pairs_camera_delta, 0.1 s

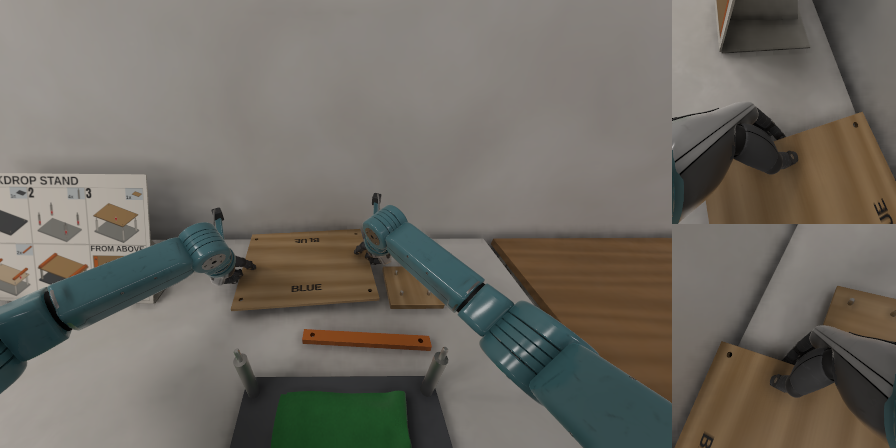R 68 82 706, -58 20 79, 76 49 43, 3, tips 16 38 124, 15 68 125, 6 45 69. L -225 118 657, 48 15 87, 76 -56 -32, 4, tips 16 -37 124, 15 -67 125, 6 -44 69. Base. Head 0 36. Camera 508, 0 -81 -58

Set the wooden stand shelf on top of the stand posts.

R: position x=-3 y=+1 z=+1 rotation rx=-0.1 ry=+0.3 rz=-0.3 grip=-3 thumb thumb_x=+0 thumb_y=+16 thumb_z=-6 index index_x=+2 index_y=-17 index_z=-5 middle middle_x=+0 middle_y=+0 middle_z=-2 | L: position x=+1 y=+1 z=+1 rotation rx=-0.2 ry=-0.3 rz=+0.3 grip=-4 thumb thumb_x=+0 thumb_y=-15 thumb_z=-6 index index_x=+2 index_y=+16 index_z=-4 middle middle_x=+0 middle_y=+0 middle_z=-3
